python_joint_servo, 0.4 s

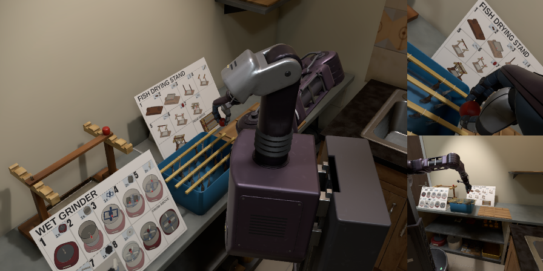R joints 74 127 -103 109 68 -32 33, 190 -586 249, -7 -2 -100, 79 -61 -5, 18, tips 12 22 104, 19 51 105, 5 54 105, -9 36 47, -18 35 43. Torso joints 802. Base. Camera 90 609 1079, 11 -79 -60, -99 -14 1
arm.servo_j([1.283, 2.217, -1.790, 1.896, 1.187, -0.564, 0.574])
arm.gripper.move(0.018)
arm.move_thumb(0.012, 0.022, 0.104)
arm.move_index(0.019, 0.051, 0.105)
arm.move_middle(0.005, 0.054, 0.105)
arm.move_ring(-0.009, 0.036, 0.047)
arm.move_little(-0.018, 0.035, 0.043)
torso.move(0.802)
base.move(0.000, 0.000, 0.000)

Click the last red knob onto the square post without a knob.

arm.servo_j([1.250, 2.034, -1.564, 1.983, 1.164, -0.806, 0.692])
arm.gripper.move(0.003)
arm.move_thumb(0.014, 0.034, 0.101)
arm.move_index(0.019, 0.044, 0.103)
arm.move_middle(0.005, 0.050, 0.103)
arm.move_ring(-0.009, 0.035, 0.047)
arm.move_little(-0.018, 0.034, 0.044)
